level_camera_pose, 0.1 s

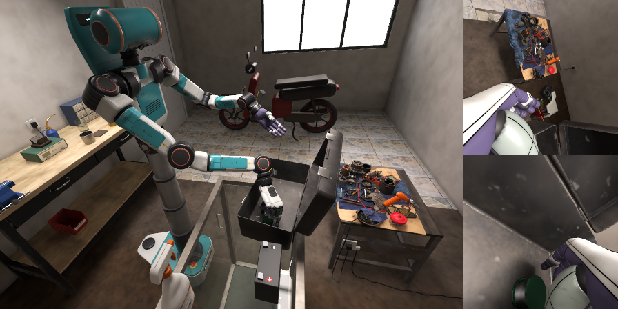R 91 719 599, -26 95 -20, 57 -2 -82, 43, tips 15 5 122, 15 90 122, 6 36 86, -9 31 78, -18 32 69. L 188 493 969, 43 12 -89, -53 -77 -36, 93, tips 15 10 122, 21 -103 119, 4 -105 123, -13 -106 119, -28 -102 98. Camera 757, -5 55 83, 100 9 0
R523680400474595480557498418043t500500500i500500500m500500500r500500500l500500500 L547623492543512411447423464093t500500500i500500500m500500500r500500500l500500500

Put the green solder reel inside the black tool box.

R523670399474594480557499418043m500500501r500499499l500500501 Lt501500500
